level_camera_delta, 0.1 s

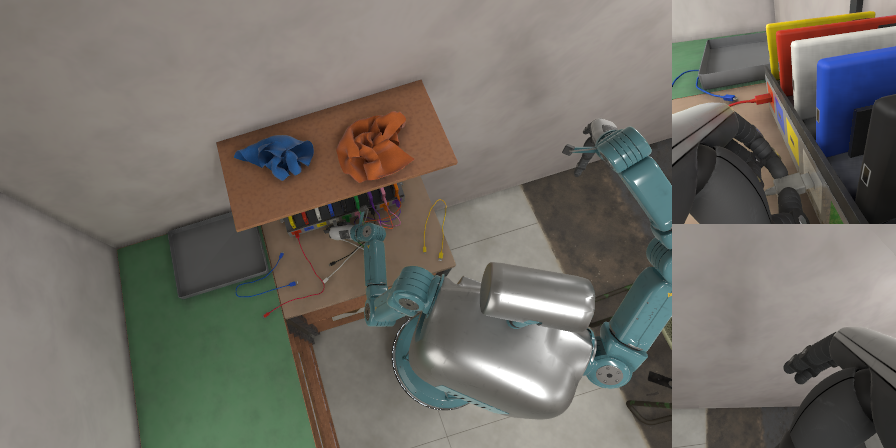R 511 999 516, 0 100 0, 39 0 92, 96, tips 15 -12 123, 21 106 124, 4 106 125. L -150 1626 562, -23 80 55, 94 4 34, 4, tips 18 -34 106, 18 -60 108, 7 -45 63. Base. Camera 1653, -9 94 33, 100 9 0

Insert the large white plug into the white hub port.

R500500500 L498499504501500500496t503483491i503516491m500500501
